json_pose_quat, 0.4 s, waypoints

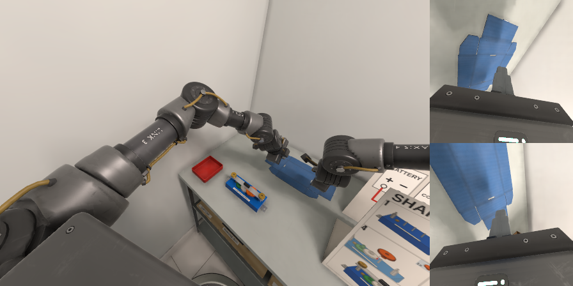R 637 -230 931, 60 -25 -76, 71 -28 65, 0. L 698 -72 935, 52 -42 -74, 77 -13 62, 0. Base. Camera 129 34 1435, 69 31 -65, 40 -91 0
{"right": {"position": [0.637, -0.230, 0.931], "rotation": [0.288, 0.777, 0.525, 0.192], "gripper": 0.000}, "left": {"position": [0.698, -0.072, 0.935], "rotation": [0.348, 0.747, 0.559, 0.088], "gripper": 0.000}, "base": [0.000, 0.000, 0.000]}

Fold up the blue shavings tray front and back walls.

{"right": {"position": [0.637, -0.231, 0.924], "rotation": [0.289, 0.777, 0.524, 0.196]}, "left": {"position": [0.701, -0.075, 0.926], "rotation": [0.358, 0.745, 0.556, 0.093]}}
